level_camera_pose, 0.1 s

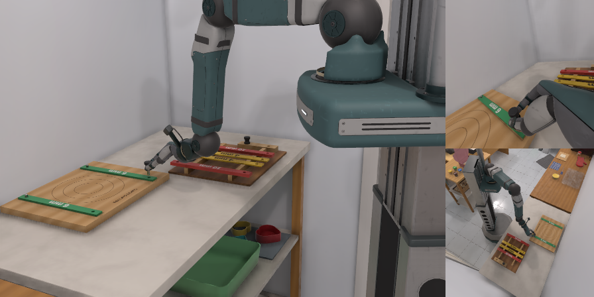R -225 522 1420, -82 57 5, 6 0 100, 4, tips 16 33 124, 16 60 125, 6 45 63. Base. Camera 587, -1 32 95, 100 2 0
R444631605418557505506500600004t500500500i500500500m500500500 B500500500

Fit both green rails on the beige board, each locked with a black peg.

R444631605418557505507500600000t501507498i501492498
